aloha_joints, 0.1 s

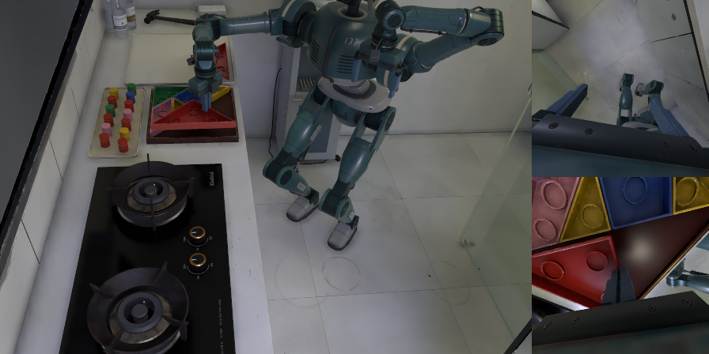R joints 83 44 -72 91 -95 104 -44, 502 -236 75, -1 0 -100, -100 0 1, 3. L joints -9 134 40 109 -40 96 -138, 329 256 294, 0 0 -100, 0 -100 0, 110. Torso joints 262. Base. Camera 1493 732 1021, -60 -43 -67, -62 78 6
[-0.151, 2.334, 0.706, 1.909, -0.701, 1.674, -2.412, 1.00, 1.451, 0.770, -1.256, 1.592, -1.651, 1.807, -0.771, 0.03, 0.262, 0.000, 0.000, 0.000]

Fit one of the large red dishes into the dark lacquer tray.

[-0.151, 2.333, 0.706, 1.910, -0.701, 1.674, -2.412, 1.00, 1.446, 0.780, -1.257, 1.605, -1.661, 1.795, -0.770, 0.00, 0.263, 0.000, 0.000, 0.000]
